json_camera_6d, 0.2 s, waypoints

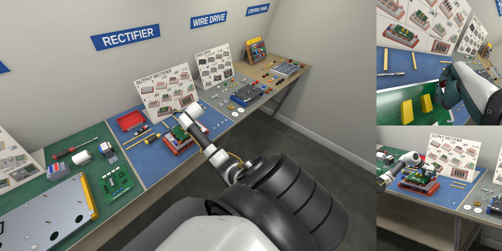R 17 -34 860, 0 60 80, 1 -80 60, 6, tips 17 32 106, 18 63 108, 6 43 74, -10 41 66, -21 39 60. Base. Head -39 48. Camera 698, 0 -67 -75
{"arm": {"position": [0.017, -0.034, 0.860], "rotation": [-1.000, -0.012, 0.005, 0.013, -0.798, 0.602], "gripper": 0.006, "thumb": [0.017, 0.032, 0.106], "index": [0.018, 0.063, 0.108], "middle": [0.006, 0.043, 0.074], "ring": [-0.010, 0.041, 0.066], "little": [-0.021, 0.039, 0.060]}, "base": [0.000, 0.000, 0.000], "head": [-0.685, 0.838]}

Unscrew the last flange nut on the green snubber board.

{"arm": {"position": [0.015, -0.032, 0.860], "rotation": [-0.975, -0.160, 0.152, 0.219, -0.781, 0.585], "gripper": 0.006, "thumb": [0.017, 0.032, 0.106], "index": [0.018, 0.062, 0.108], "middle": [0.006, 0.043, 0.074], "ring": [-0.010, 0.040, 0.066], "little": [-0.021, 0.039, 0.060]}, "base": [0.000, 0.000, 0.000], "head": [-0.685, 0.838]}
